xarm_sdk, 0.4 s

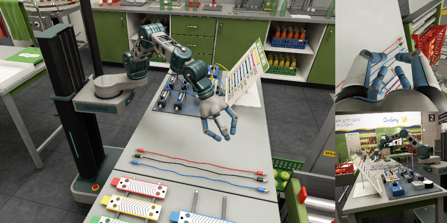R 671 -348 993, 50 -30 -81, 14 -90 41, 35, tips 0 -28 158, 27 0 157, 0 27 158, -27 0 158. Base. Camera 572 -1043 1584, -14 80 -59, 99 17 -1
arm.set_servo_cartesian([670.6, -348.0, 992.9, 153.1, -24.0, 20.5])
arm.set_gripper_position(188)
arm.move_thumb(0.0, -27.5, 157.7)
arm.move_index(27.3, 0.0, 157.4)
arm.move_middle(0.0, 26.9, 157.8)
arm.move_ring(-27.3, 0.0, 157.6)
base.move(0.0, 0.0, 0.0)

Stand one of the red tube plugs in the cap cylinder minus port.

arm.set_servo_cartesian([753.1, -412.2, 973.9, 142.4, -31.6, 47.3])
arm.move_thumb(0.0, -27.9, 157.0)
arm.move_index(27.5, 0.0, 157.5)
arm.move_middle(0.0, 26.9, 157.7)
arm.move_ring(-27.1, 0.0, 157.5)
base.move(-0.1, 0.0, 0.0)
